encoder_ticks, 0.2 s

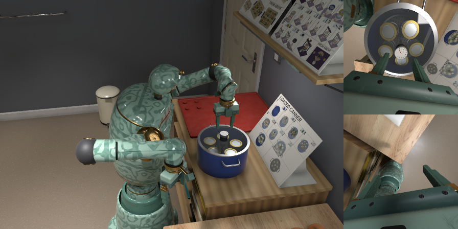R joints 66 137 -37 141 -86 102 -168, 229 -419 195, 0 0 -100, -48 -88 0, 110. L joints 123 11 -82 95 154 -124 -125, 435 -7 229, 1 -1 -100, 97 26 0, 58. Torso joints 228. Base. Camera 319 -1267 1100, -9 83 -54, 99 10 -1
2796,3603,1626,3648,1066,3204,135,110,3447,2177,1120,3130,3797,639,628,58,228,0,0,2048

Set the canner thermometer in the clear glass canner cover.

2797,3604,1625,3649,1066,3204,135,110,3493,2191,1090,3142,3817,680,599,90,229,0,0,2048
